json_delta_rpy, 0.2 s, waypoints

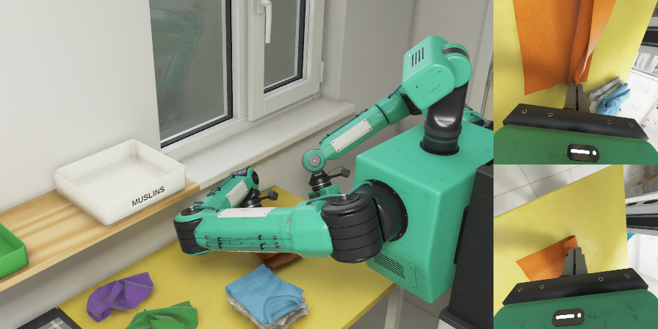R 449 -166 823, -56 11 -82, -81 15 57, 2. L 505 75 820, -57 12 -82, -80 15 58, 2. Base. Camera -523 1058 1907, 65 -58 -49, -67 -75 0

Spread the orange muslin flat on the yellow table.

{"right": {"position": {"x": 8.9, "y": -1.7, "z": -11.2}, "rotation": {"roll": 0.0, "pitch": 2.1, "yaw": 0.0}, "grip": 0.00}, "left": {"position": {"x": 7.6, "y": -1.0, "z": -10.1}, "rotation": {"roll": 0.2, "pitch": 1.6, "yaw": 0.0}, "grip": 0.00}}
